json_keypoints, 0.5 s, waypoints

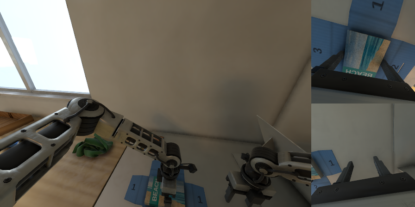R 404 -232 47, 0 4 -100, 4 -100 -4, 60. L 396 21 19, 0 0 -100, -100 -5 0, 110. Base. Camera 130 19 532, 89 18 -41, 20 -98 0
{"right": {"points": [403.9, -236.8, 166.9, 402.9, -191.9, 48.6, 405.8, -271.8, 45.3]}, "left": {"points": [396.2, 20.9, 138.6, 330.9, 18.1, 18.8, 460.7, 24.6, 18.3]}, "base": [0.0, 0.0, 0.000]}

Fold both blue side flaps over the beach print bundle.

{"right": {"points": [404.0, -237.0, 167.0, 402.9, -192.1, 48.8, 405.8, -272.0, 45.5]}, "left": {"points": [397.0, 43.6, 170.5, 339.3, 24.4, 50.9, 452.9, 63.1, 50.1]}, "base": [-0.2, 0.0, 0.000]}
